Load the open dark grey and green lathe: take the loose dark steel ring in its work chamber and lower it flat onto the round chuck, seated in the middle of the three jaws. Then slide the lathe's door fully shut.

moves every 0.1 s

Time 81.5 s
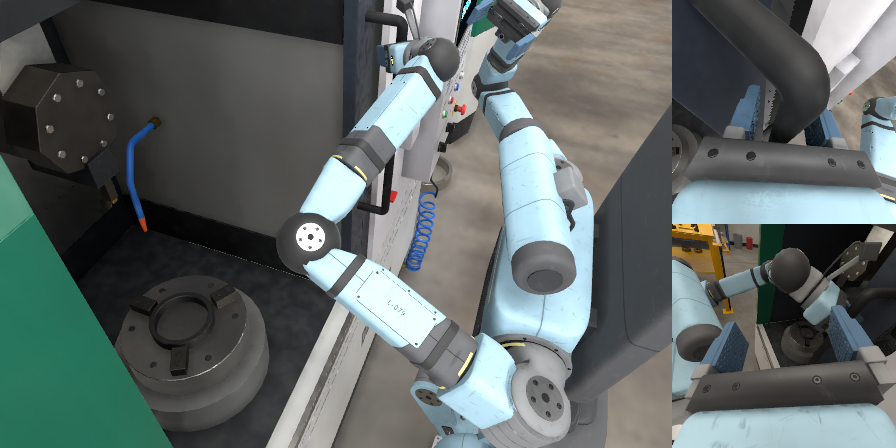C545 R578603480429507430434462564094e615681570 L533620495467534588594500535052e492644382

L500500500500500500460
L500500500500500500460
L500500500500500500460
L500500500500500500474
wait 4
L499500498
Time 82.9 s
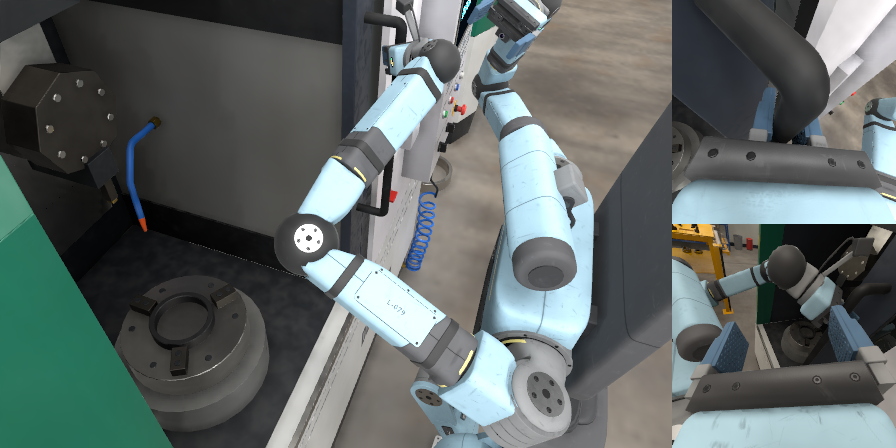C545 R578604482429507430434462565094e615681570 L532620493465534587593500537022e490644379

L486500467500494500500
L485500465500494500500
L484499463500493500500
L484499462500492500500
L482499459500492500500
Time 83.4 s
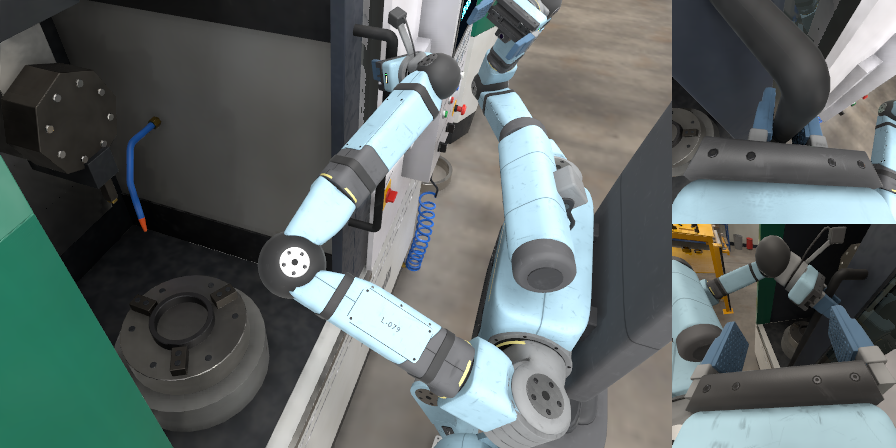C545 R578604481429507430434462565094e615681570 L526620479457534584589500546022e485644368

L481499456500491500500
L479499451500490500500e492495463
L477499446500489500500
L475499441500488500500
L474499439500488500500
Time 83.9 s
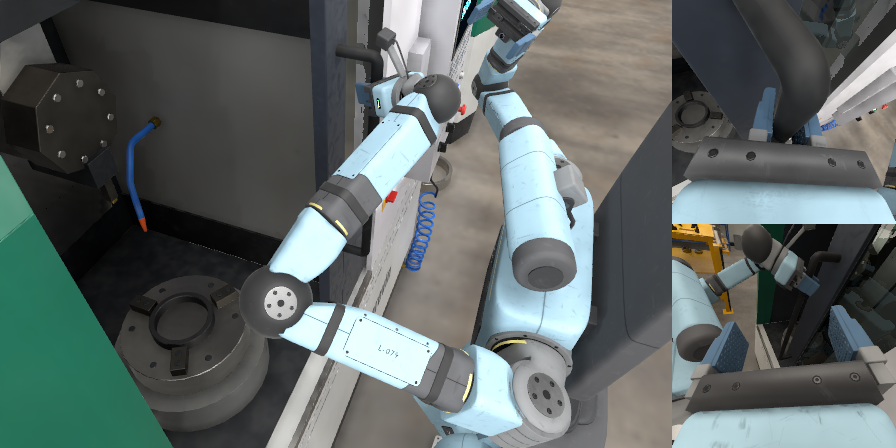C545 R578604481429507430434462565094e615681570 L516620454443534575579500561022e480643349

L473499438500488500500
L473499439500488500500
L474499440500487500500
L474499441500487500500
L474499442500489500500
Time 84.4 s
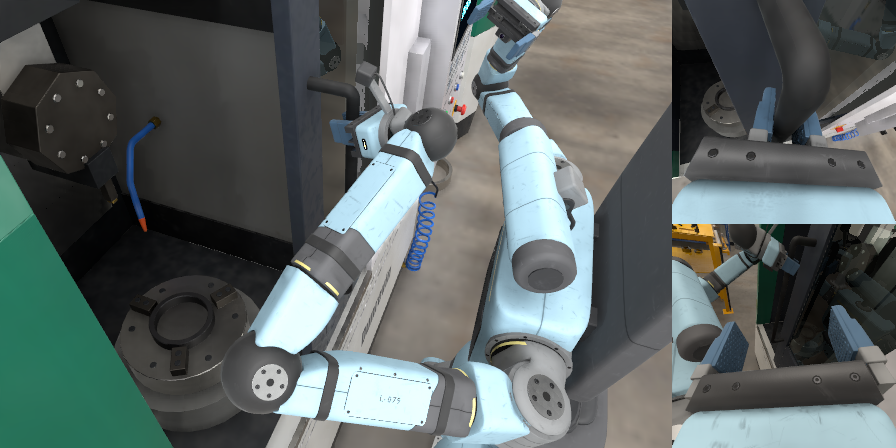C545 R578604481429507430434462565094e615681570 L504620424429535562566500575022e478646324

L474499442500490500500
L474499441500491501500
L474499440500493501500e510515445
L473499440500495501500
L473499440500495500500
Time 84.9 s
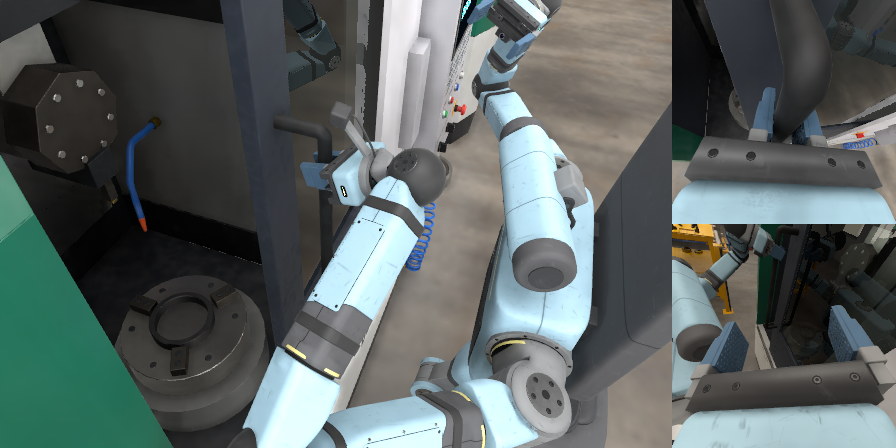C545 R578604481429507430434462565094e615681570 L492620395423535554557500582022e482655296

L474499441
L474499442501497501500
L474499442501497501500
L474499442
L475499443500497500500e531522455
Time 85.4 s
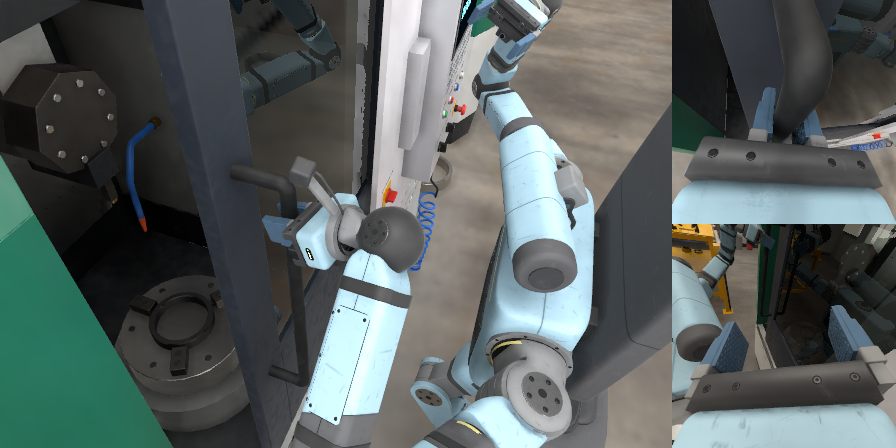C545 R578604481429507430434462565094e615681570 L481620367422534552555500583022e493669269

L476499445e534517459
L477499449500497500500
L479499453
L481499458500497500500
L482499462
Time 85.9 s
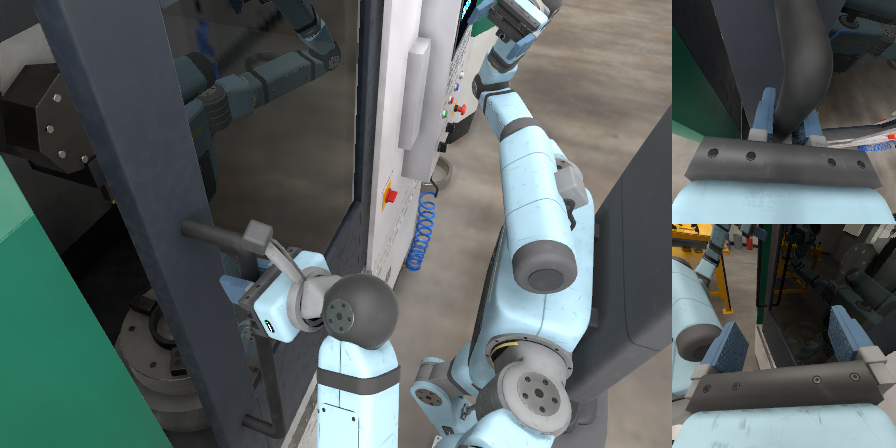C545 R578603480429507430434462564094e615681570 L471620342421535550554500584022e510678251

L484499466
L485499468500497500500
L486499471
L487499473
L488499477
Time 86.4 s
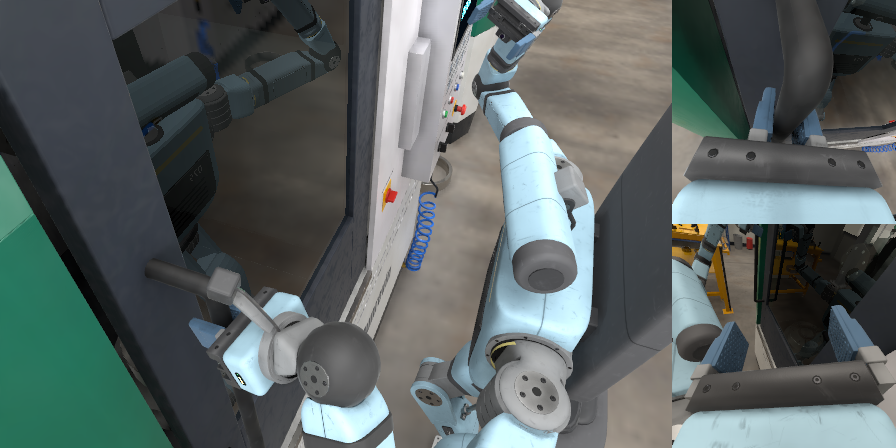C545 R578603480429507430434462565094e615681570 L465620328420535549553500585022e520682244

L490499480
L491499485
L493499489
L494499493
hold
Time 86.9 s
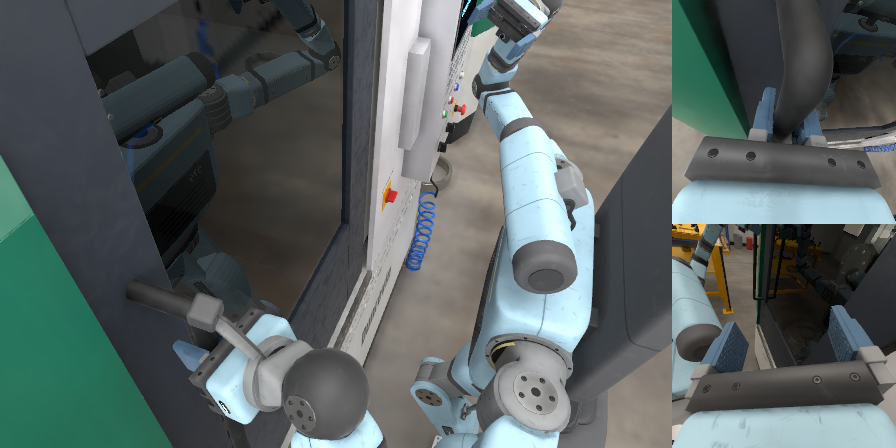C545 R578603480429507430434462564094e615681570 L463620322420535549552500585022e524682242

L496499497
hold
L496499497500498501500
L495499495
L494499493
L493499490
L493499489
L492499487
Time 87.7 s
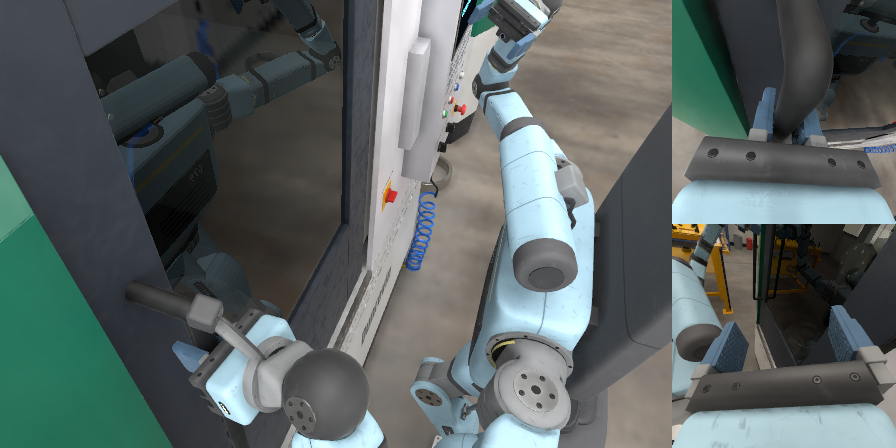C545 R579604481428507430434462565094e615681570 L463620322420535549552500585022e525683241

L491499484
L497503495500500500500
hold
hold
hold
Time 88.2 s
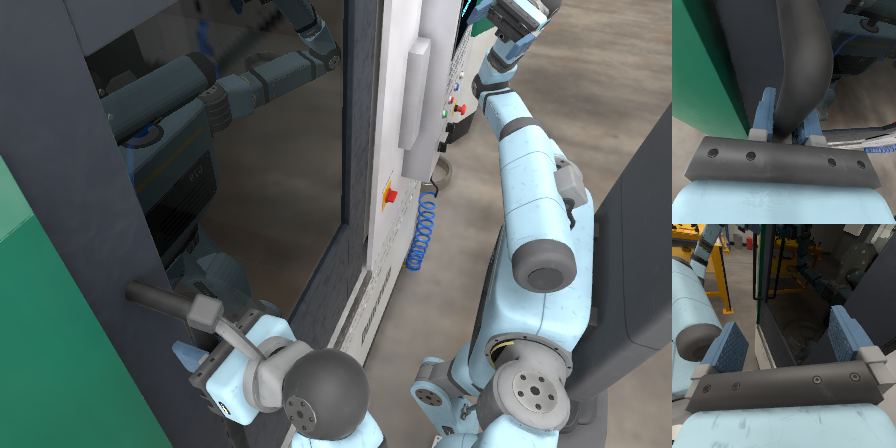C545 R578604480429507430434462565094e615681570 L463620322420535549552500585022e525682241

hold
hold
L497503495500500500540
L498503495500500500540
L499503494500500500540
L502501496500500500529
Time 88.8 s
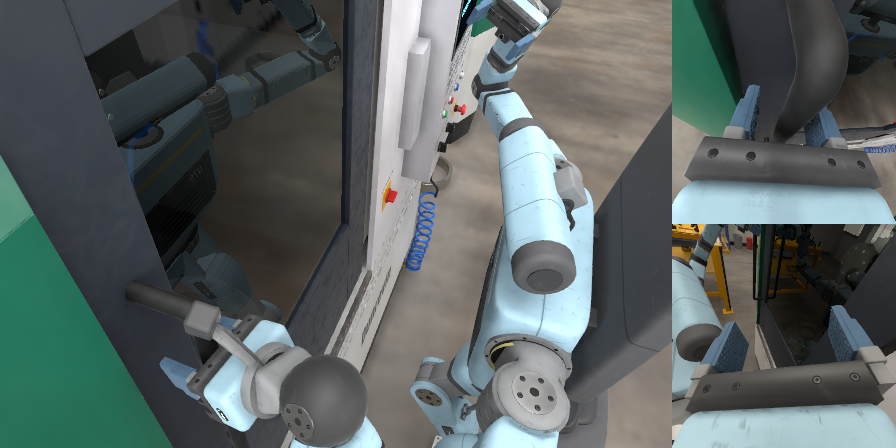C545 R578603480429507430433462564094e615681570 L462621320420535549552500586062e526683241

L506499498
L509498498
L514499493
L520500487
L527500483
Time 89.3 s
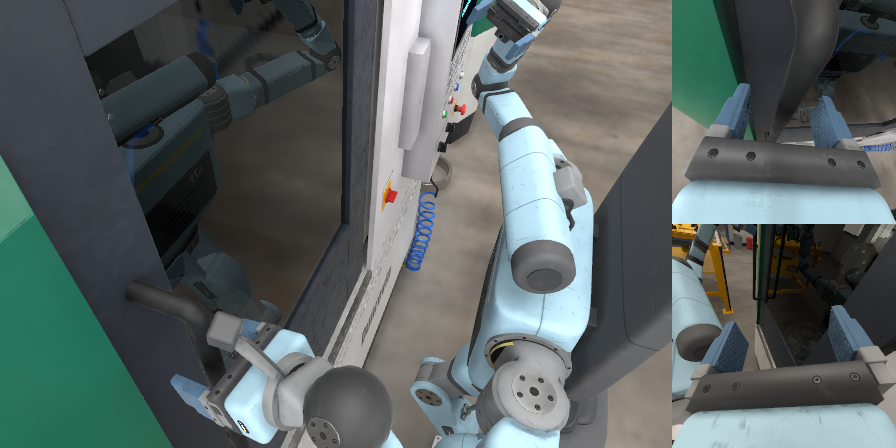C545 R578603480429507430433462564094e615681570 L469621317420535548552500586070e532683238

L532500482
L530499484
L524499487
L516500490
L510501493
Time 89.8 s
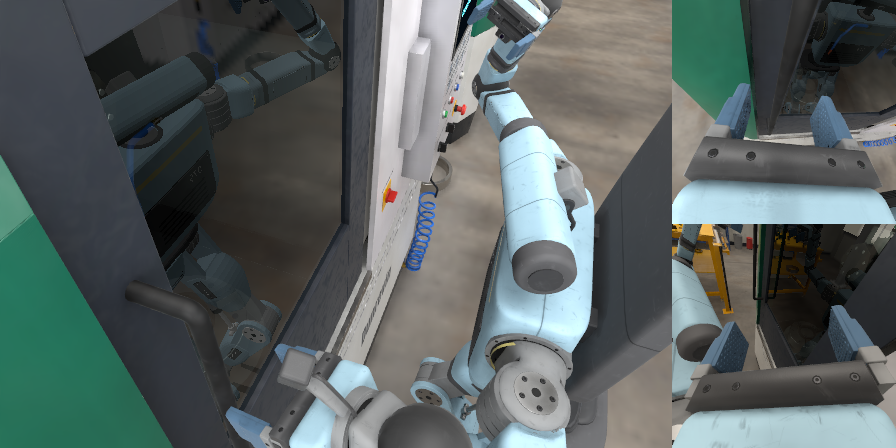C545 R578603480429507430434462564094e615681570 L483620309420535548552500586070e547685233

L506500496
hold
hold
hold
hold
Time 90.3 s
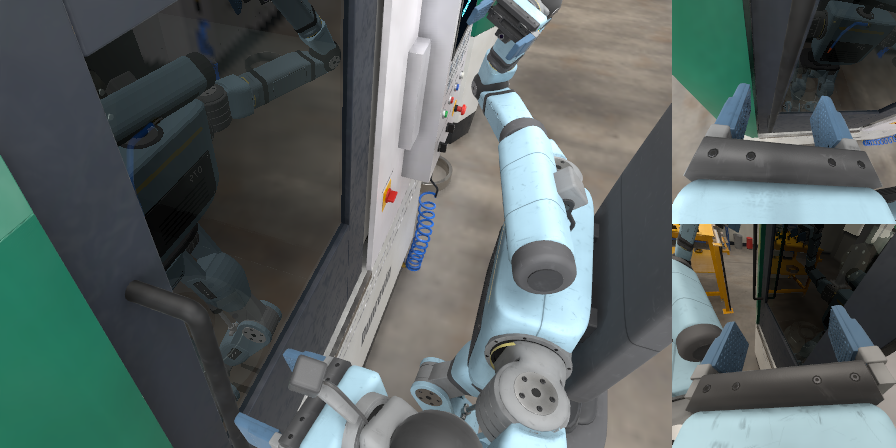C545 R578603480429507430434462564094e615681570 L485620308420535549552500586070e548685232

hold
hold
hold
hold
hold
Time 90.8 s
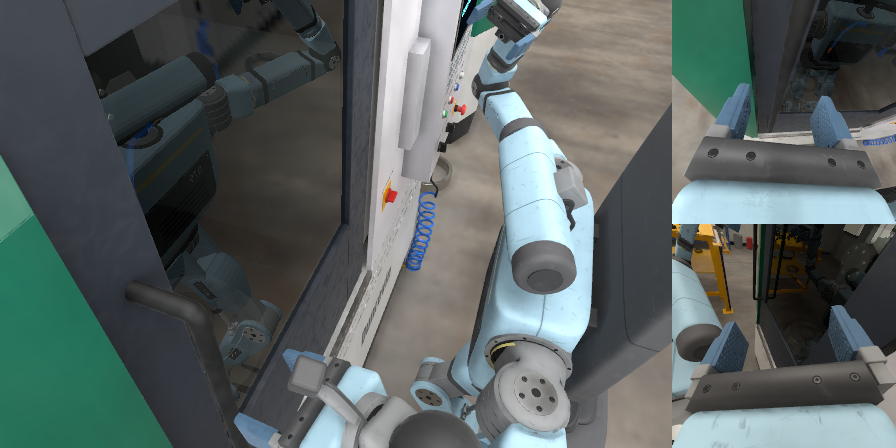C545 R578603480429507430434462564094e615681570 L485620307420535549552500586070e548685232

hold
hold
hold
hold
hold
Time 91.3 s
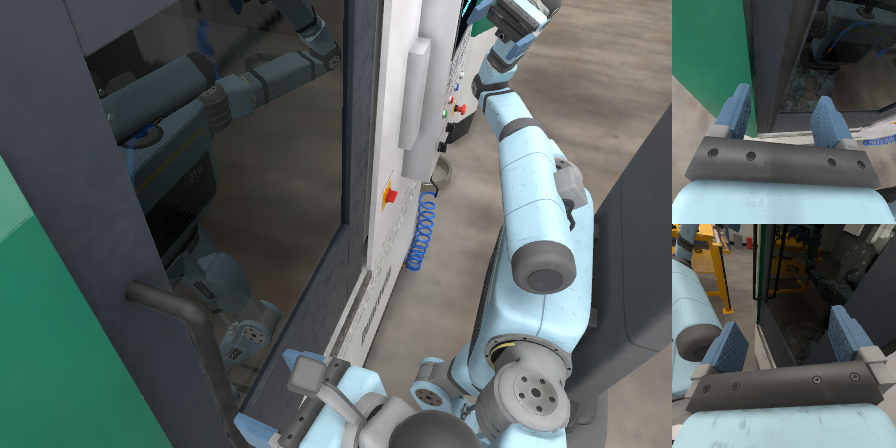C545 R578603480429507430434462564094e615681570 L485620307420535549552500586070e548685232

done
